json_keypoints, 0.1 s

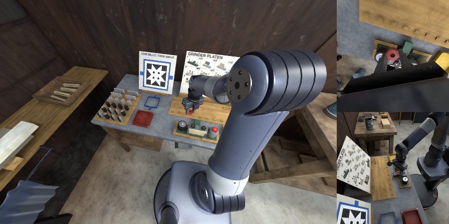R 442 130 142, 1 0 -100, 54 -84 0, 33. Base. Camera 12 170 703, 57 13 -81, 22 -97 0
{"arm": {"points": [441.1, 129.6, 262.0, 427.4, 151.9, 141.9, 456.4, 107.1, 142.2]}, "base": [0.0, 0.0, 0.000]}

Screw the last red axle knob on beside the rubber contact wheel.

{"arm": {"points": [403.0, 151.3, 271.6, 386.4, 168.2, 151.6, 419.0, 133.6, 151.6]}, "base": [0.1, 0.0, 0.000]}
